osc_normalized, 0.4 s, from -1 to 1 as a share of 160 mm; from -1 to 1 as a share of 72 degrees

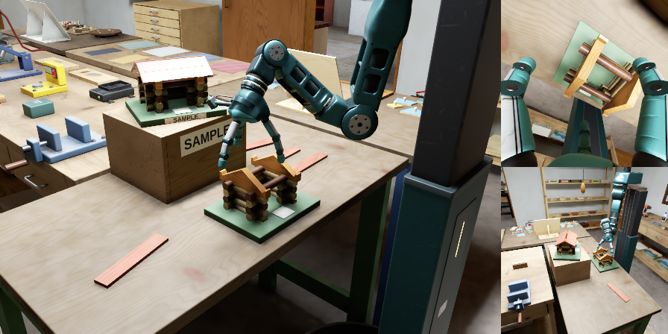R 279 251 182, 1 5 -100, 3 -100 -5, 148, tips 0 -85 152, 73 42 153, -73 42 153. Base. Camera -440 992 648, 62 -65 -44, -72 -69 1

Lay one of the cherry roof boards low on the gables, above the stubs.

[0.105, -0.112, 0.277, 0.028, -0.033, -0.051, -0.67, 0.000, 0.094, -0.005, -0.080, -0.046, -0.004, 0.086, -0.045, -0.003, 0.000, 0.000, 0.000]
